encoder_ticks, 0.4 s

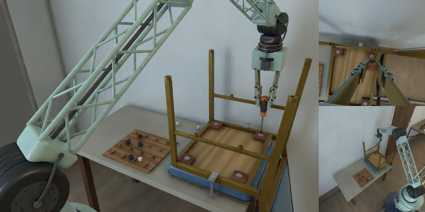R joints 64 48 73 1 55 -17, 449 -867 289, 4 -6 -100, -73 -68 1, 32. Torso joints 46. Base. Camera -447 -189 803, 87 -20 -44, -25 -97 -6
2780,2596,2881,2054,2669,1850,32,46,0,0,2048

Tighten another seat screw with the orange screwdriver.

2781,2595,2885,2048,2658,1429,0,46,0,0,2048
